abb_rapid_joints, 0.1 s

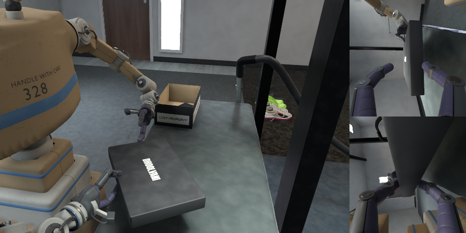R joints 47 54 -102 107 20 23 -133, 323 -81 226, 28 96 -10, -11 -7 -99, 28, tips 0 -21 145, 0 24 146. L joints 21 60 -48 102 -29 42 35, 319 160 253, 10 -99 -11, -10 10 -99, 54, tips 0 35 146, 0 -35 147. Torso joints 290. Camera 574 -642 719, -15 89 -44, 99 17 2
T_ROB_R: MoveAbsJ [46.6,53.9,-102.4,106.6,19.8,23.0,-133.3], vmax, fine, tool0;
T_ROB_R: g_MoveTo 28.3;
T_ROB_R: Set_thumb [0.0,-21.1,145.2];
T_ROB_R: Set_index [0.0,23.8,145.9];
T_ROB_L: MoveAbsJ [21.3,60.2,-47.6,102.2,-28.7,41.8,34.8], vmax, fine, tool0;
T_ROB_L: g_MoveTo 53.8;
T_ROB_L: Set_thumb [0.0,35.4,146.1];
T_ROB_L: Set_index [0.0,-35.0,146.6];
Set_torso [289.6];

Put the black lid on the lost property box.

T_ROB_R: MoveAbsJ [52.9,51.6,-101.4,102.2,13.2,28.4,-129.1], vmax, fine, tool0;
T_ROB_R: g_MoveTo 13.6;
T_ROB_R: Set_thumb [0.0,0.5,135.9];
T_ROB_R: Set_index [0.0,-8.3,131.5];
T_ROB_L: MoveAbsJ [16.5,59.8,-47.5,104.1,-24.9,39.0,33.5], vmax, fine, tool0;
T_ROB_L: g_MoveTo 53.5;
T_ROB_L: Set_thumb [0.0,35.1,146.4];
T_ROB_L: Set_index [0.0,-35.0,147.0];
